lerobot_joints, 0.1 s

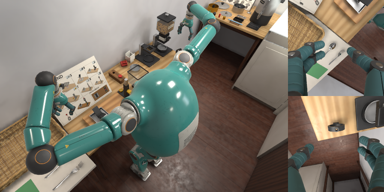R joints 117 113 -118 66 109 -86 -20, 309 -711 242, 1 1 -100, 99 -15 1, 90, tips 0 -54 146, 12 53 147, -12 53 147. L joints -8 104 43 123 -66 100 -102, 295 383 303, 1 0 -100, -79 -61 0, 44, tips 0 31 146, 12 -30 147, -12 -30 147. Torso joints 469. Base. Camera -299 487 1059, 40 -48 -79, -73 -68 4
{"right_j1.pos": 116.9, "right_j2.pos": 113.2, "right_j3.pos": -117.6, "right_j4.pos": 66.4, "right_j5.pos": 109.3, "right_j6.pos": -85.6, "right_j7.pos": -19.7, "right_grip.pos": 72, "right_thumb_x.pos": 0.0, "right_thumb_y.pos": -54.4, "right_thumb_z.pos": 145.5, "right_index_x.pos": 11.5, "right_index_y.pos": 53.3, "right_index_z.pos": 146.9, "right_middle_x.pos": -11.5, "right_middle_y.pos": 53.0, "right_middle_z.pos": 146.7, "left_j1.pos": -8.1, "left_j2.pos": 103.5, "left_j3.pos": 42.7, "left_j4.pos": 123.3, "left_j5.pos": -66.2, "left_j6.pos": 100.2, "left_j7.pos": -102.0, "left_grip.pos": 35, "left_thumb_x.pos": 0.0, "left_thumb_y.pos": 31.1, "left_thumb_z.pos": 145.6, "left_index_x.pos": 11.5, "left_index_y.pos": -30.2, "left_index_z.pos": 146.5, "left_middle_x.pos": -11.5, "left_middle_y.pos": -30.1, "left_middle_z.pos": 146.7, "t1.pos": 468.7, "forward.pos": 0.0, "left.pos": 0.0, "turn_left.pos": 0.0}

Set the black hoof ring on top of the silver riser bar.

{"right_j1.pos": 112.1, "right_j2.pos": 111.5, "right_j3.pos": -121.7, "right_j4.pos": 67.2, "right_j5.pos": 114.1, "right_j6.pos": -77.6, "right_j7.pos": -20.6, "right_grip.pos": 72, "right_thumb_x.pos": 0.0, "right_thumb_y.pos": -54.6, "right_thumb_z.pos": 145.5, "right_index_x.pos": 11.5, "right_index_y.pos": 53.6, "right_index_z.pos": 146.9, "right_middle_x.pos": -11.5, "right_middle_y.pos": 52.8, "right_middle_z.pos": 146.6, "left_j1.pos": -8.1, "left_j2.pos": 103.7, "left_j3.pos": 42.6, "left_j4.pos": 123.3, "left_j5.pos": -66.1, "left_j6.pos": 100.1, "left_j7.pos": -101.9, "left_grip.pos": 35, "left_thumb_x.pos": 0.0, "left_thumb_y.pos": 31.0, "left_thumb_z.pos": 145.7, "left_index_x.pos": 11.5, "left_index_y.pos": -30.4, "left_index_z.pos": 146.5, "left_middle_x.pos": -11.5, "left_middle_y.pos": -30.0, "left_middle_z.pos": 147.0, "t1.pos": 468.7, "forward.pos": 0.0, "left.pos": 0.2, "turn_left.pos": 0.0}
